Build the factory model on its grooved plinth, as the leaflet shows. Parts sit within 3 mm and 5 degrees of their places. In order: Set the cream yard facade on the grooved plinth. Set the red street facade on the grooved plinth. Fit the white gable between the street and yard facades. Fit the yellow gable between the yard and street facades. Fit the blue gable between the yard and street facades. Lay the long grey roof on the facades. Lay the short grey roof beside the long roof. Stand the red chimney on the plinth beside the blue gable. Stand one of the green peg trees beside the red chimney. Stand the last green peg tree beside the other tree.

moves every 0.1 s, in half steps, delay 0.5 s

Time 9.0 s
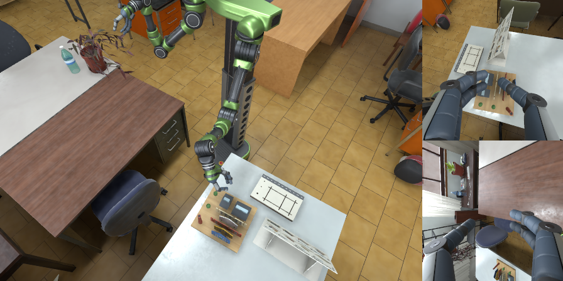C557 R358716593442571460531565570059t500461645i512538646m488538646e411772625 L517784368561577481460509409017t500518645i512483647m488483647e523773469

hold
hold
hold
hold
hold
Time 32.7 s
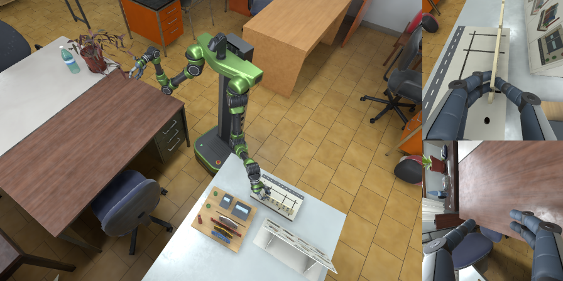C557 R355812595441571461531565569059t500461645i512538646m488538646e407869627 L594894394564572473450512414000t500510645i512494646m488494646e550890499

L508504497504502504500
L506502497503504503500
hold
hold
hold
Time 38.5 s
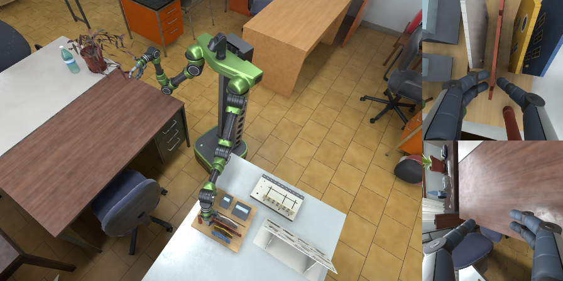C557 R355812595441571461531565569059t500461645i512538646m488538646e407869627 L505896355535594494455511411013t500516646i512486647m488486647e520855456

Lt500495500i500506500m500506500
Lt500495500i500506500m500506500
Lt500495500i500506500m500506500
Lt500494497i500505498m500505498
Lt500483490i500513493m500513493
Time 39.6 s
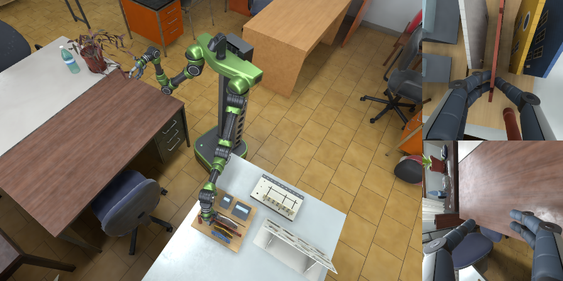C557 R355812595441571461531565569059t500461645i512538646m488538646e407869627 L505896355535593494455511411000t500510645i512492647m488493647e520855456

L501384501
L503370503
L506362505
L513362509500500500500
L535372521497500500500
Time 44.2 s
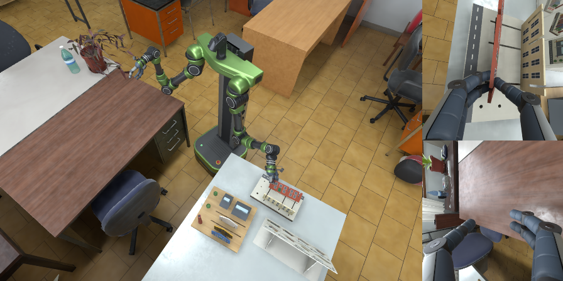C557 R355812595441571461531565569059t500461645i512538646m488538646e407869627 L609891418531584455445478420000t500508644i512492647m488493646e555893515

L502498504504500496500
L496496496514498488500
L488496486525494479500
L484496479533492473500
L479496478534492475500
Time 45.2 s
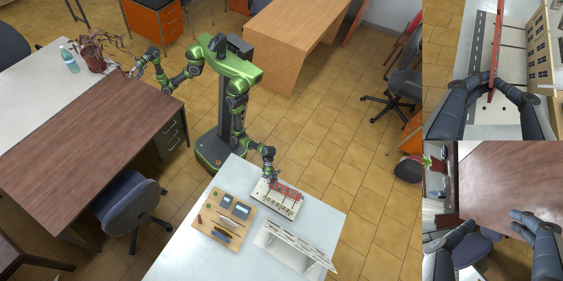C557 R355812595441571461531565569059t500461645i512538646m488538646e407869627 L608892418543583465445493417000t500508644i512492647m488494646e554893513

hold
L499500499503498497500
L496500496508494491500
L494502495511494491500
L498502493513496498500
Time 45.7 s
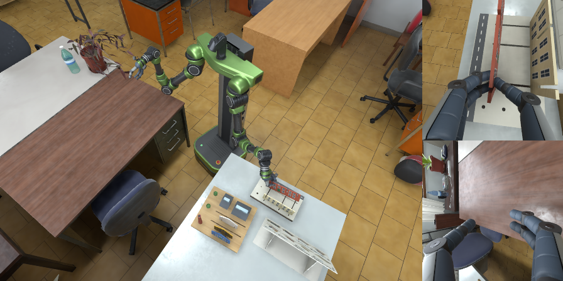C557 R355812595441571461531565569059t500461645i512538646m488538646e407869627 L606891416551583476447507415000t500508644i512492647m488493646e555892508

L504502493512498505500
L508502494510500512500
L508504497508500512500
L507506498508498512500
L506508500506498508500
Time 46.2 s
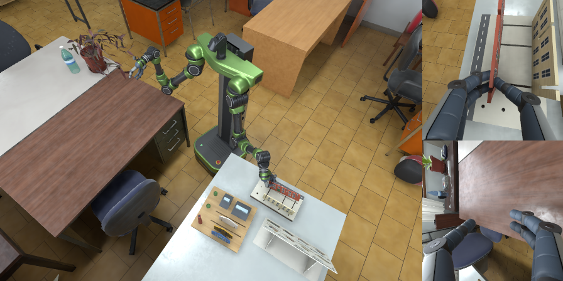C557 R355812595441571461531565569059t500461645i512538646m488538646e407869627 L605892415554582481450514415000t500508644i512492646m488493646e554891505

L503510500504498507500
L503510500504500507500
L503512500504502507500t500476486i500526484
L506514500506504508500
L506514500506504508500
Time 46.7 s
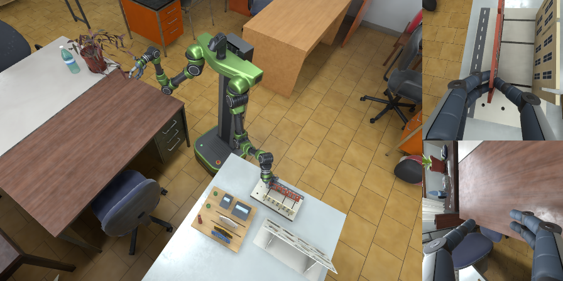C557 R355812595441571461531565569059t500461645i512538646m488538646e407869627 L606892414548587487449515415000t500508644i512492646m488493646e557890501

L507506498504502507500
L506500500503498506500
L506500500503494506500
L507502498503496506500
L508502497503498506500
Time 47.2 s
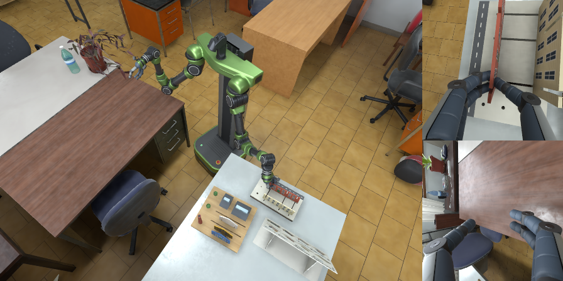C557 R355812595441571461531565569059t500461645i512538646m488538646e407869627 L607894414543589489448515416000t500508644i512493646m488494646e559888498

L508502497503502503500
L506502497503504503500
hold
L501500501500502500500
hold
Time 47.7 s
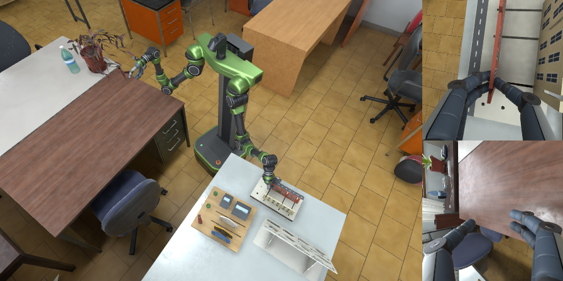C557 R354812595441571461531565569059t500461645i512538646m488538646e407869627 L607894413540591492449515416000t500508644i512493646m488493646e561887496

hold
Lt500480490i500522488m500518490
Lt500492497i500509496m500507497
Lt500501500i500499500m500499500
Lt500502500i500498500m500498500
Lt500503500i500497500m500497500
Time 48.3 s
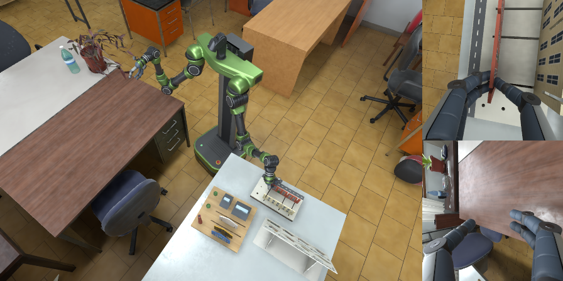C557 R355812595441571461531565569059t500461645i512538646m488538646e407869627 L608894413539592493447516417000t500508644i512493646m488494646e562887496

Lt500504500i500497500m500497500
Lt500507500i500493500m500493500
Lt500505500m500493500
Lt500503501i500496500
Lt500501501
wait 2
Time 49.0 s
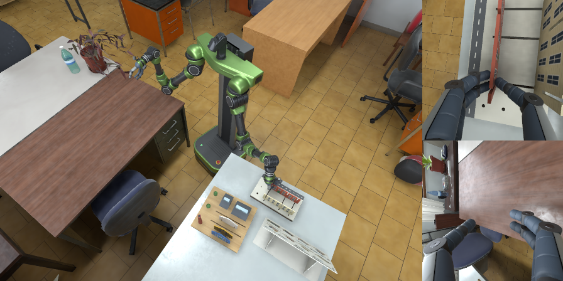C557 R355812595441571461531565569059t500461645i512538646m488538646e407869627 L608894413539592493447516417010t500514645i512487647m488488646e562887496

L499478501
L496456502
L490430499
L483418495499500499500
L458420477494498495500
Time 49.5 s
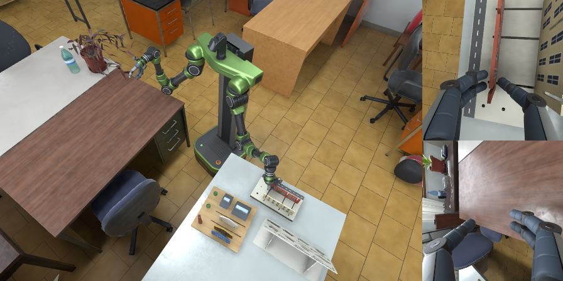C557 R355812595441571461531565569059t500461645i512538646m488538646e407869627 L608894413539592493447516417017t500518646i512484647m488483646e562887496

L432430459491498489500
L409450442488498483500
L398464433487496482500
L393478430485496481500
L391486429485496481500
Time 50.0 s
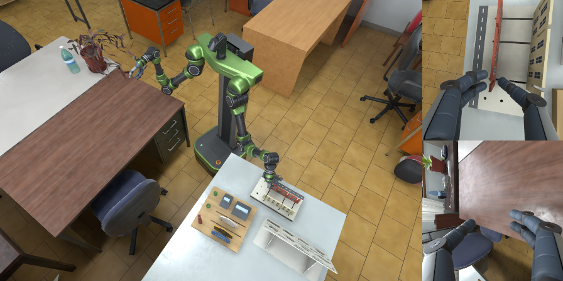C557 R355812595441571461531565569059t500461645i512538646m488538646e407869627 L606883412540591492447516417017t500518646i512483647m488483646e563885491

L391492429485498481500
L391496429485498481500
L391498426485498481500
L390500428484498482500
L390500428484498482500
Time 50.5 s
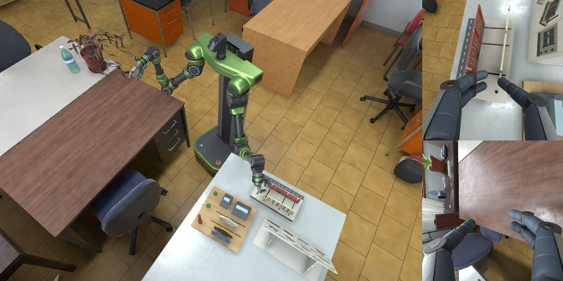C557 R355812595441571461531565569059t500461645i512538646m488538646e407869627 L586874399550585486451514414017t500518646i512483647m488483646e555883484

L391502429484498482500
L393502427485498481500
L393504427485498481500
L390504428485498481500
L390508428484498482500
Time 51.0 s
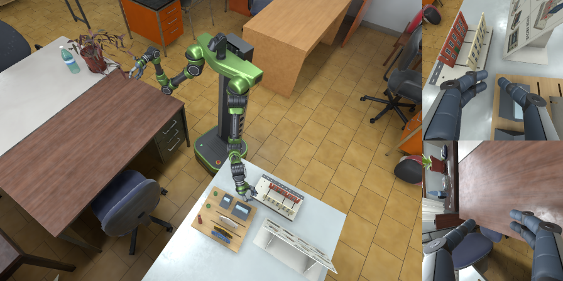C557 R355812595441571461531565569059t500461645i512538646m488538646e407869627 L564873383562576479455512412017t500518646i512483647m488483646e542881480

L393514430484498482500
L400520434485498484500
L419526446488500486500
L442530462491500489500
L468524479
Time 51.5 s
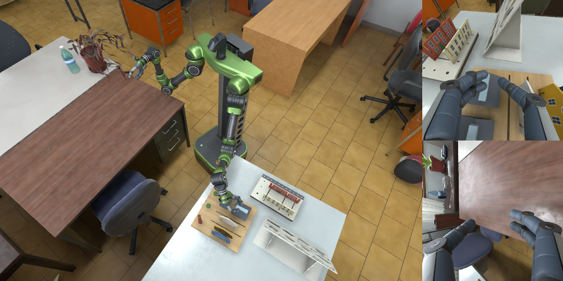C557 R355812595441571461531565569059t500461645i512538646m488538646e407869627 L539874366573562473459509409017t500518646i512483647m488483646e527874473

hold
hold
hold
hold
L508510500
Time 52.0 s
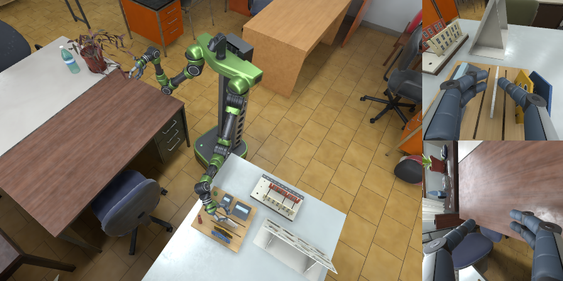C557 R354812595441571461531565569059t500461645i512538646m488538646e407869627 L523879356579553469461506408017t500518646i512483647m488483646e519867467

L517520497
L522530494501500501500
L524532492
L518532495
L514528497
L508518500
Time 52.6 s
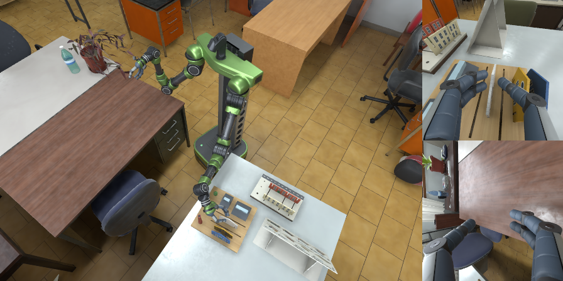C557 R355812595441571461531565569059t500461645i512538646m488538646e407869627 L522880355579552469460505408017t500518646i512483647m488483646e518866467

hold
hold
hold
hold
hold
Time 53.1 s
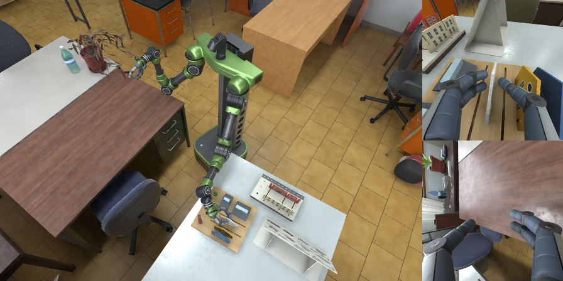C557 R355812595441571461531565569059t500461645i512538646m488538646e407869627 L526887353579553469460506408017t500518646i512483647m488483646e520867467

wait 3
Lt500495500i500505500m500504500
hold
Lt500495500i500505500m500504500
Lt500495500i500505500m500504500
Lt500495500i500505500m500504500
Lt500495500i500505500m500504500
Lt500499500i500501500m500505500
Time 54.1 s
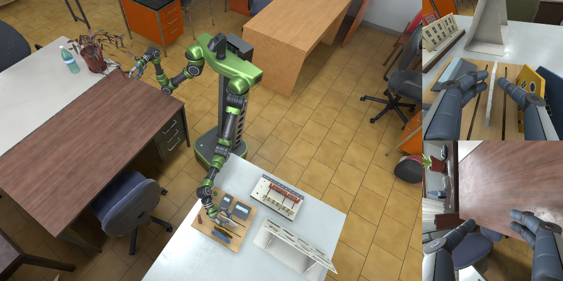C557 R355812595441571461531565569059t500461645i512538646m488538646e407869627 L527888353579553469460506408013t500515646i512485647m488485646e520867467

Lm500505500
Lt500488494i500510496m500507497
Lt500476487i500519491m500515492
Lt500469479i500525486m500522487
Lt500471481
L501490501
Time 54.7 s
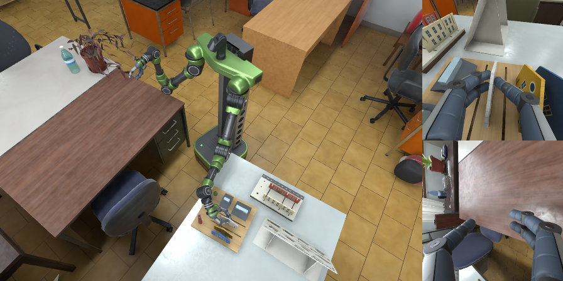C557 R355812595441571461531565569059t500461645i512538646m488538646e407869627 L527888353579553469460506408003t500510646i512490647m488491647e520867467

L501476501t500472483
L501456501
L501436501
L501416501
L501396501
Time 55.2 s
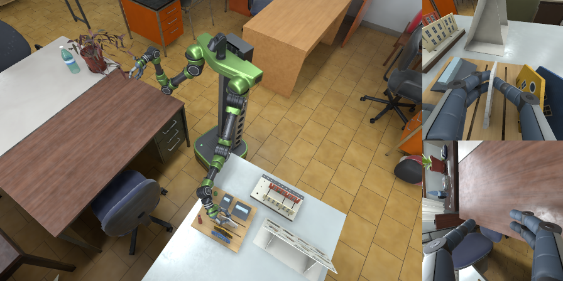C557 R355812595441571461531565569059t500461645i512538646m488538646e407869627 L527888353579553469460506408000t500507644i512492647m488492646e520867467

L501386501
L501380501
L501392501
L501410501
L501440501
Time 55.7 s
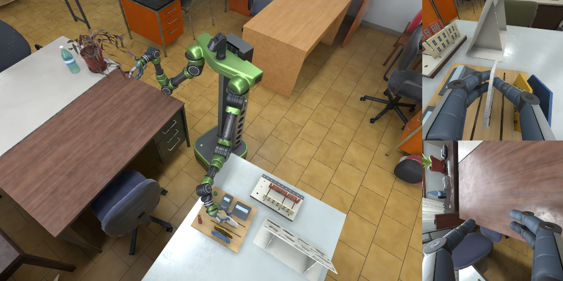C557 R355812595441571461531565569059t500461645i512538646m488538646e407869627 L527877353579553469460506408000t500507644i512492647m488492646e520866466

L501466501
hold
hold
hold
hold
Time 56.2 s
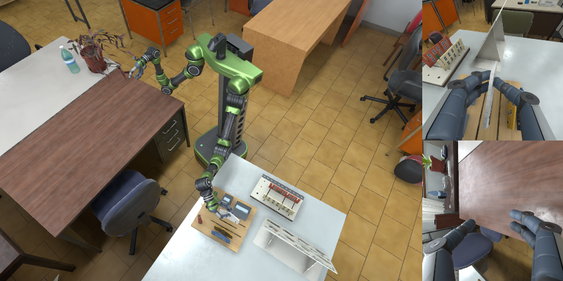C557 R355812595441571461531565569059t500461645i512538646m488538646e407869627 L527855353579553469460506408000t500507644i512492647m488492646e518860461

B497500501
B488500504
B475500508
B462500513
B451500516
B443500518
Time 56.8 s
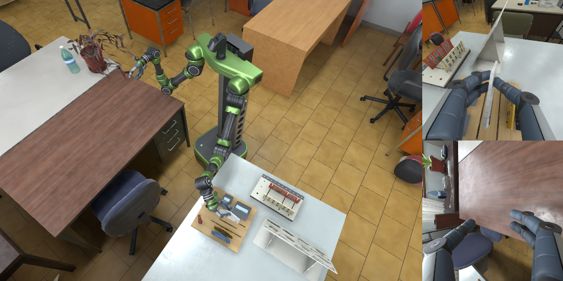C557 R355812595441571461531565569059t500461645i512538646m488538646e408869627 L527852353579553469460506408000t500507644i512492647m488492646e518858460

Lt500473483i500525486m500523487 B439500520
B439499521
B441499520
B445500518
B453500516
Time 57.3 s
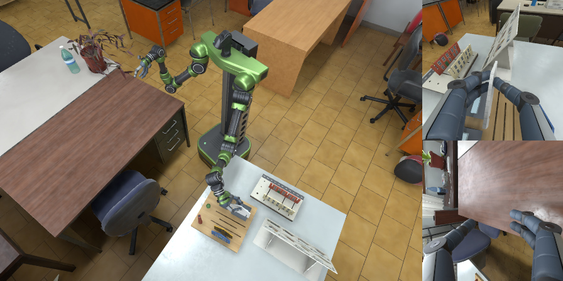C557 R369812600443571458528565571059t500461645i512538646m488538646e422869636 L551852366580553473465506407000t500507644i512492647m488492646e540859474

B463500513
B475500509
B488500504
hold
hold
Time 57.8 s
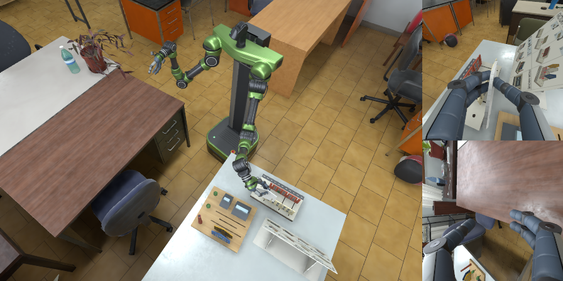C557 R390812609446571454524565572059t500461645i512538646m488538646e439869647 L588852388582553478471506404000t500507644i512492647m488492646e566858493

hold
L506496505
hold
hold
hold
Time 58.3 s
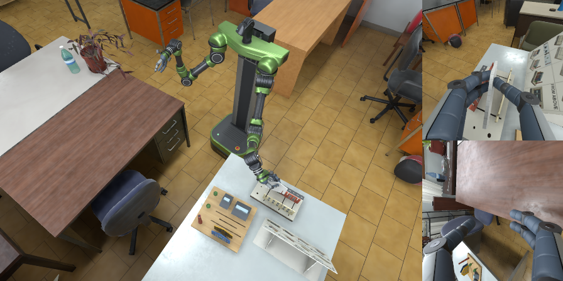C557 R398812613447571453521565573059t500461645i512538646m488538646e446869652 L602852397583553480473506404000t500507644i512492647m488492646e578858502

hold
Lt500474484
hold
hold
L504476501500506500500
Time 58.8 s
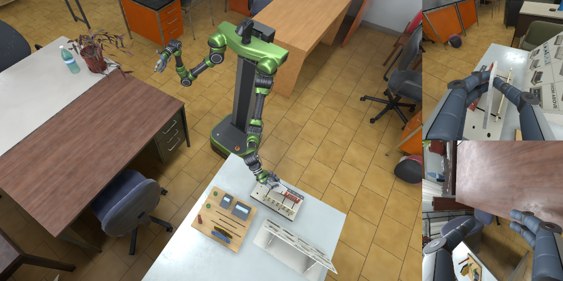C557 R398812613447571453521565573059t500461645i512538646m488538646e446869652 L602852398583553480474506404000t500507644i512492647m488492646e578859502

L507458501500514500500
L514454499500526500500
L520466499500538500500
L523484499500544500500
L524496498500546500500
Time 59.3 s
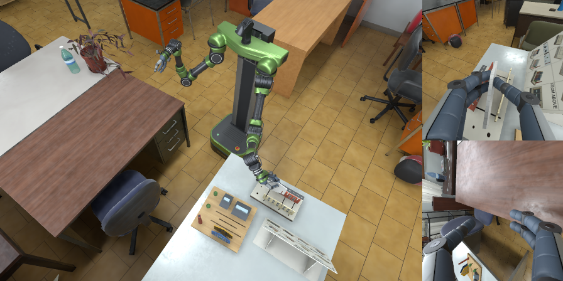C557 R398812613447571453522565573059t500461645i512538646m488538646e446869652 L602852398583553480473506404000t500507644i512492647m488492646e578859502

L524508498500548500500
L524514498500548500500
L524516498499548501500
L524516498499548501500
L524516498499548501500
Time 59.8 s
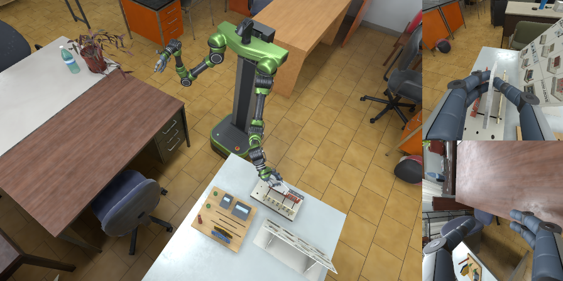C557 R398812613447571453522565573059t500461645i512538646m488538646e446869652 L605846397576553463453506412000t500507644i512492647m488492646e583863505

L524516498500548500500t500474485m500524486
L524516498500548500500
L525518496500548500500
L525518496499548501500
L525516496499548501500
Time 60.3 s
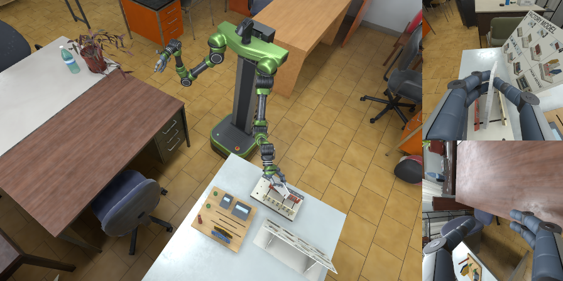C557 R398812613447571453522565573059t500461645i512538646m488538646e446869652 L609848395561553441428506431000t500507644i512492647m488492646e591869510

L525516496499548501500
L524516495500548500500
L524516495500548500500
L524516495500548500500
L525516496499548501500
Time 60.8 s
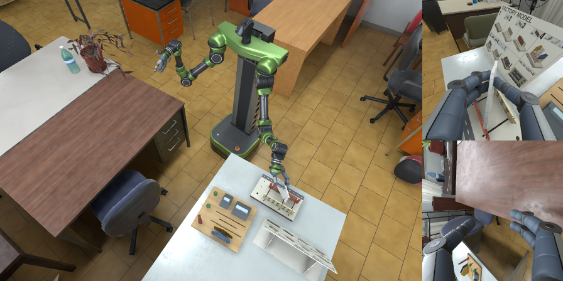C557 R398812613447571453521565573059t500461645i512538646m488538646e446869652 L613853394537553424409506460000t500508645i512492647m488492646e601872513

L527514495499548501500
L527516495500548500500
L525514493500548500500
L524516495500548500500
L524514495501546501500
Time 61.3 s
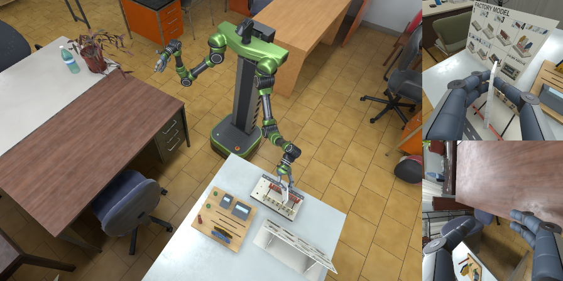C557 R398812613447571453521565573059t500461645i512538646m488538646e446869652 L617857392509553416400506493000t500508645i512492647m488492646e611870512

L520512496501538501500
L515508498500530500500
L508504500500518500500
hold
hold
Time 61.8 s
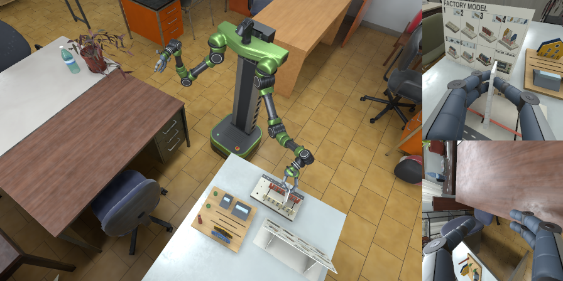C557 R398812613447571453521565573059t500461645i512538646m488538646e446869652 L622860391480553417404506528000t500508645i512492647m488492646e621861507

hold
hold
hold
hold
L499496504
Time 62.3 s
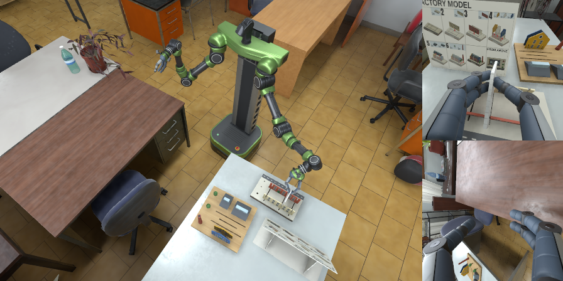C557 R398812613447571453521565573059t500461645i512538646m488538646e446869652 L624863390463553423412506546000t500508645i512492647m488492646e627851502

hold
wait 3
L500500503
L499502501497500500500
L499506501
L499508501
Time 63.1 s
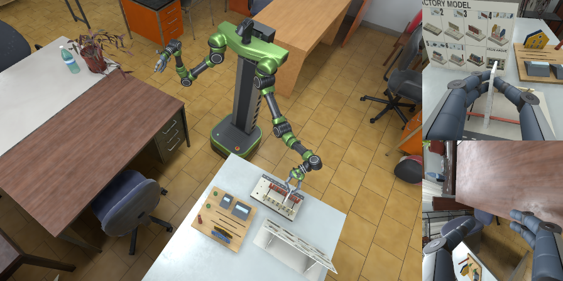C557 R398812613447571453521565573059t500461645i512538646m488538646e446869652 L624862390463553424412506546000t500508645i512492647m488492646e626851502

L500510503
L500512503
L500512503
L500512503
L500512503
L500512503
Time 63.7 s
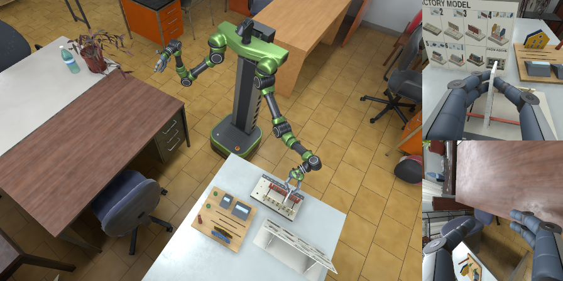C557 R398812613447571453521565573059t500461645i512538646m488538646e446869652 L624864390463552423412506546000t500508645i512492647m488492646e626852502

L500512503
L500512503
L500512503
L500512503
L500514503
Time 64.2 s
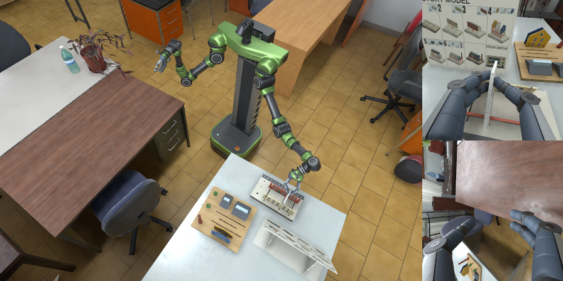C557 R398812613447571453521565573059t500461645i512538646m488538646e446869652 L624867390463552423412506546000t500508645i512492647m488492646e626853503

L500514503
L500512503t500475486i500526485m500524485
L500512503
L500512503
hold
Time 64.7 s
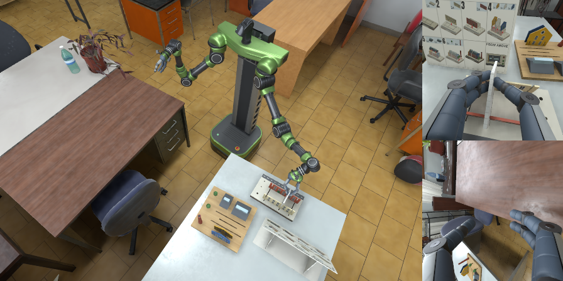C557 R398812613447571453521565573059t500461645i512538646m488538646e446869652 L624870390463552423412506546000t500508645i512492647m488492646e626853503

L500504503
hold
hold
hold
hold
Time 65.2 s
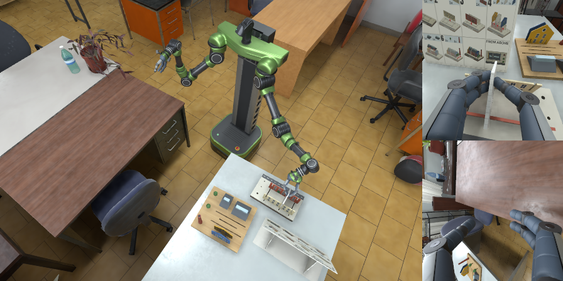C557 R398812613447571453521565573059t500461645i512538646m488538646e446869652 L624873390463552423412506546000t500508645i512492646m488492645e626854503

L500498503499500501500
L501502501
L501506501
L501510501
L500510503
L500512503
L500512503
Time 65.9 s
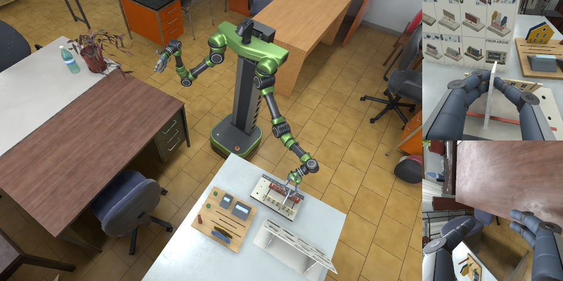C557 R398812613447571453521565573059t500461645i512538646m488538646e446869652 L624874390463551423412506546000t500508645i512492646m488492645e626854503

L500512503
L500512503
L500512503
L500512503
L500512503
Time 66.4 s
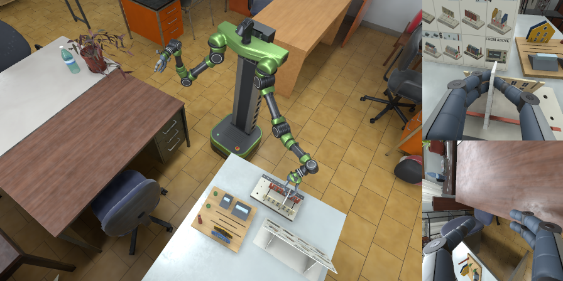C557 R398812613447571453521565573059t500461645i512538646m488538646e446869652 L624877390463551423412506546000t500508645i512492646m488492646e626854504

L500512503
L500512503
L500512503
L500512503
L500512503
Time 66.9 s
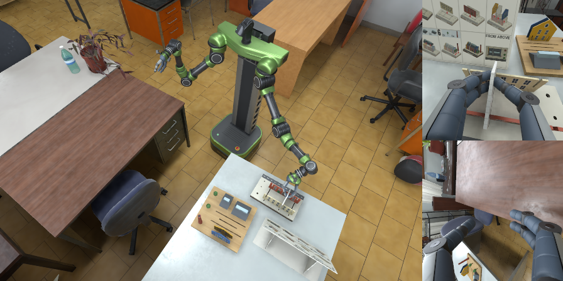C557 R398812613447571453521565573059t500461645i512538646m488538646e446869652 L624880390463551423412506546000t500508645i512492646m488492646e626855504

L500512503
L500514503
L499512501
L499508501
hold
